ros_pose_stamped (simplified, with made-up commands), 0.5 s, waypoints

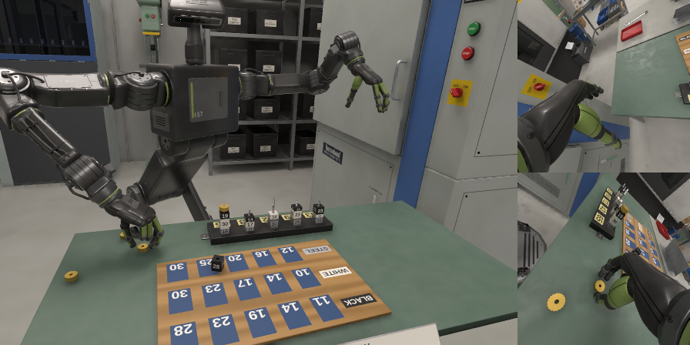R 300 -373 25, 0 0 -100, 63 77 0, 32, tips 15 23 125, 24 70 126, 6 71 125, -10 40 66, -22 39 60. L 501 328 336, 0 0 -100, -100 0 0, 96, tips 15 12 123, 21 -106 124, 4 -106 125, -13 -107 122, -28 -104 102. Base. Camera 994 -674 480, -65 68 -34, 71 70 3
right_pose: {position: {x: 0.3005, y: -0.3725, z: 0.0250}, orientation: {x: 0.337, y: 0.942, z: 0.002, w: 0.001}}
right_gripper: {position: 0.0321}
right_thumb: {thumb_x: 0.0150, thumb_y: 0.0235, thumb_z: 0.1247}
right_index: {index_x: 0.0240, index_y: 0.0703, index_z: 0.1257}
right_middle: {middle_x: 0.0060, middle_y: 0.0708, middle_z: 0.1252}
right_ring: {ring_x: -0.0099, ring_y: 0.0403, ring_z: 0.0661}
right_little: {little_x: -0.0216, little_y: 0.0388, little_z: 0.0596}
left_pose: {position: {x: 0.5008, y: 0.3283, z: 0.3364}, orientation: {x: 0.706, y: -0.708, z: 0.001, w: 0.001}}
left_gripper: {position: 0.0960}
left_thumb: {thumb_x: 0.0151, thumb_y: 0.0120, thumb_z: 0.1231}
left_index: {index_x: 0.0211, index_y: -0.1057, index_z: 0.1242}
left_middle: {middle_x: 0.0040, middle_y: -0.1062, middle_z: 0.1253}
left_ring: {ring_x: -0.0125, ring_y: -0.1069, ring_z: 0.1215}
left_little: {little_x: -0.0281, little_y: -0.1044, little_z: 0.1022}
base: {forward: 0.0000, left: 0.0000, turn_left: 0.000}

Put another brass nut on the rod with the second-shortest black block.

right_pose: {position: {x: 0.3006, y: -0.3719, z: 0.0152}, orientation: {x: 0.337, y: 0.942, z: 0.002, w: 0.002}}
right_gripper: {position: 0.0051}
right_thumb: {thumb_x: 0.0161, thumb_y: 0.0371, thumb_z: 0.1219}
right_index: {index_x: 0.0231, index_y: 0.0604, index_z: 0.1238}
right_middle: {middle_x: 0.0060, middle_y: 0.0597, middle_z: 0.1237}
right_ring: {ring_x: -0.0099, ring_y: 0.0402, ring_z: 0.0631}
right_little: {little_x: -0.0206, little_y: 0.0398, little_z: 0.0576}
left_pose: {position: {x: 0.5007, y: 0.3282, z: 0.3366}, orientation: {x: 0.706, y: -0.708, z: 0.001, w: 0.001}}
